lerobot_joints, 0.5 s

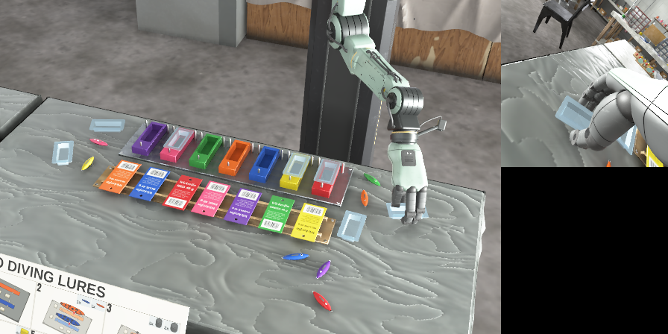R joints -39 3 90 -13 -56 21, 509 316 31, 3 1 -100, 93 36 4, 50, tips 20 21 149, 31 89 150, 9 90 150, -13 49 76. Torso joints 785. Base. Camera 1788 377 1113, -74 -27 -62, -36 93 2
{"j1.pos": -38.6, "j2.pos": 2.9, "j3.pos": 90.1, "j4.pos": -13.1, "j5.pos": -55.9, "j6.pos": 20.8, "grip.pos": 43, "thumb_x.pos": 19.8, "thumb_y.pos": 20.9, "thumb_z.pos": 148.8, "index_x.pos": 30.5, "index_y.pos": 89.4, "index_z.pos": 150.0, "middle_x.pos": 8.5, "middle_y.pos": 89.7, "middle_z.pos": 150.1, "ring_x.pos": -13.0, "ring_y.pos": 48.8, "ring_z.pos": 76.2, "t1.pos": 785.4, "forward.pos": 0.0, "left.pos": 0.0, "turn_left.pos": 0.0}

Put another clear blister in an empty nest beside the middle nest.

{"j1.pos": -35.1, "j2.pos": -2.4, "j3.pos": 103.9, "j4.pos": -18.5, "j5.pos": -67.3, "j6.pos": 29.5, "grip.pos": 30, "thumb_x.pos": 19.9, "thumb_y.pos": 24.0, "thumb_z.pos": 148.7, "index_x.pos": 30.3, "index_y.pos": 88.1, "index_z.pos": 149.9, "middle_x.pos": 8.5, "middle_y.pos": 88.4, "middle_z.pos": 149.9, "ring_x.pos": -13.1, "ring_y.pos": 48.8, "ring_z.pos": 76.4, "t1.pos": 785.3, "forward.pos": 0.0, "left.pos": 0.0, "turn_left.pos": 0.0}
